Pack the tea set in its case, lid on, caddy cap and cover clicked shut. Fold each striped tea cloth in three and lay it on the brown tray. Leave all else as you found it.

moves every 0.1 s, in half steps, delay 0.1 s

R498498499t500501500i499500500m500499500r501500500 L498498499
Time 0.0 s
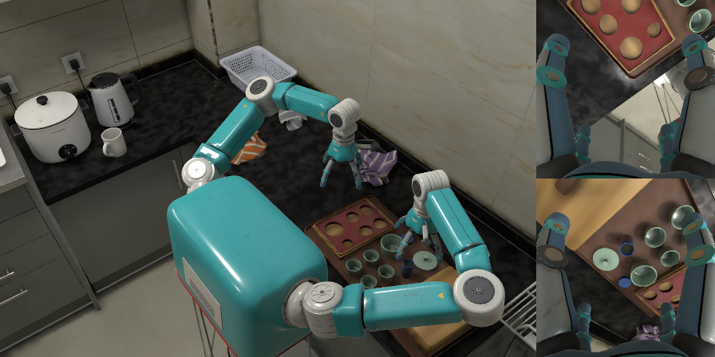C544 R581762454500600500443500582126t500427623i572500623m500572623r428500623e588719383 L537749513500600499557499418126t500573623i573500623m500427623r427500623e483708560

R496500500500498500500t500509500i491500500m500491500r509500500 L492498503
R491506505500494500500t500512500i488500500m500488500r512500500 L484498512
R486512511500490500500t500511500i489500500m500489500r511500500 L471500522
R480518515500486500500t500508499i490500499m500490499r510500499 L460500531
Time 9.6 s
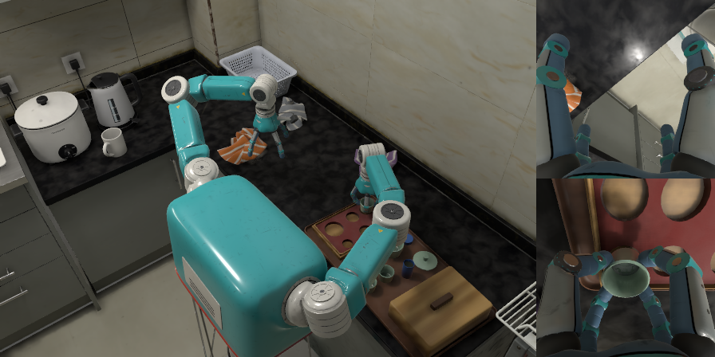C544 R562799528500600500404500528040t500473623i526500623m500526623r474500623e560742456 L483753558500600500557500418126t500573623i573500623m500427623r427500623e415714579

R498502504
R497504501
R498506499
R498508499
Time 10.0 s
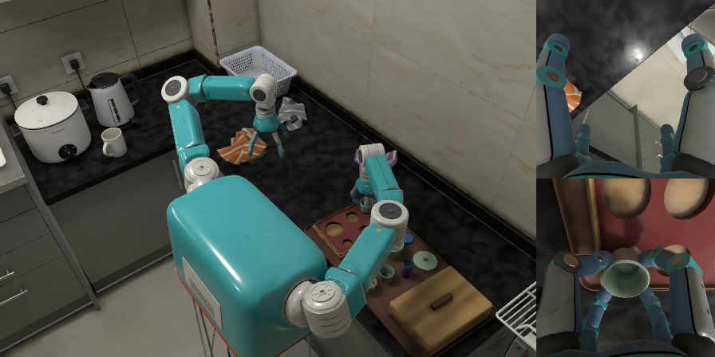C544 R562800528500600500404500528040t500473623i526500623m500526623r474500623e559743456 L483753558500600500557500418126t500573623i573500623m500427623r427500623e415714579

R498508499
R498506499
R498504499
R498502499
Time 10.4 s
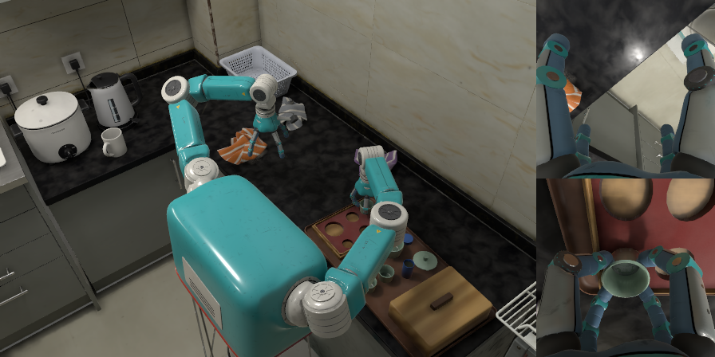C544 R562802529500600500404500528040t500473623i526500623m500526623r474500623e559744457 L483753558500600500557500418126t500573623i573500623m500427623r427500623e415714579

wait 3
Rt500506498i491500497m500491497r509500497
Rt500499500i499500500m500499500r501500500
Rt500498500i501500500m500501500r499500500
Rt500497500i503500500m500502500r497500500
Rt500497500i503500500m500503500r497500500
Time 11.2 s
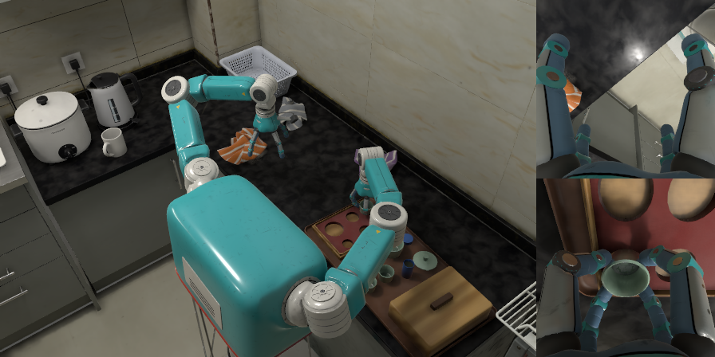C544 R562803529500600500404500528044t500471623i528500624m500528623r472500624e559744457 L483753558500600500557500418126t500573623i573500623m500427623r427500623e415714579

Rt500493500i508500500m500508500r492500500
Rt500495500m500507500
Rt500496500i505500500
hold
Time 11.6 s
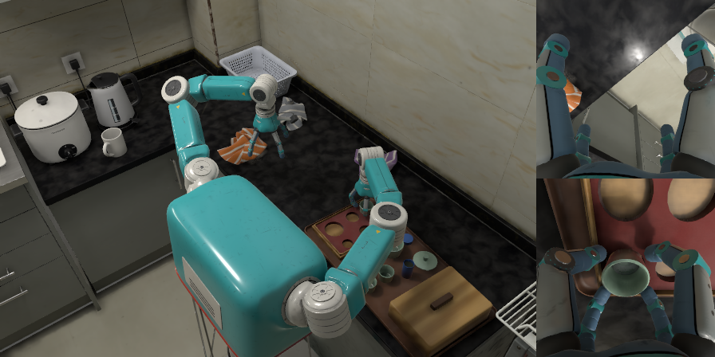C544 R562803529500600500404500528056t500465623i535500624m500534623r465500624e559744457 L483753558500600500557500418126t500573623i573500623m500427623r427500623e415714579

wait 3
R498488499r501500500
R499476497
R499462497e506474501
R499454497t500498500i502500500m500502500r498500500
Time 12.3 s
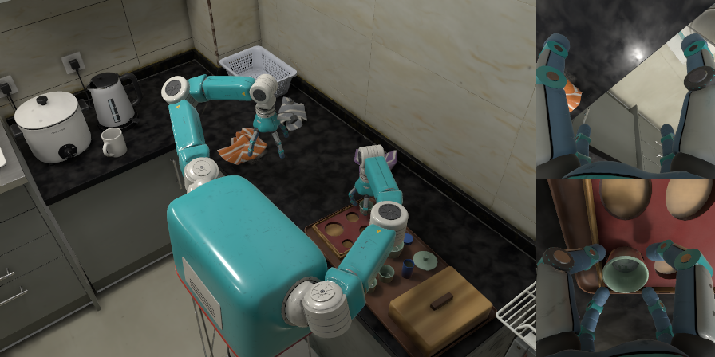C544 R562801528500600500404500528058t500464623i536500624m500536623r464500624e559743456 L483753558500600500557500418126t500573623i573500623m500427623r427500623e415714579

R495452487
R489458469
R485474450
R480488437
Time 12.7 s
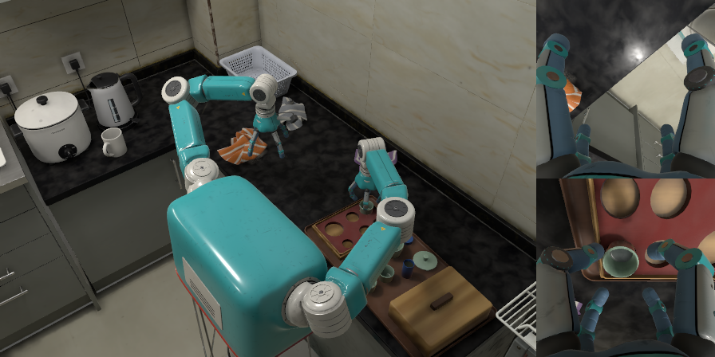C544 R561792525500600500404500528061t500463623i537500624m500537623r463500624e564737453 L483753558500600500557500418126t500573623i573500623m500427623r427500623e415714579

R479496429
R477496429
R477496429e540496450
R477496429e535494450
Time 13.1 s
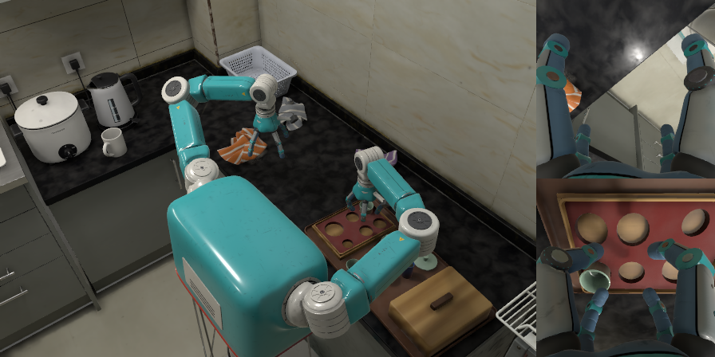C544 R557790511501600500404500528062t500463623i538500624m500537623r462500624e575737441 L483753558500600500557500418126t500573623i573500623m500427623r427500623e415714579

R477496429499500502500e529492454
R476496430
R477498429
R479498429
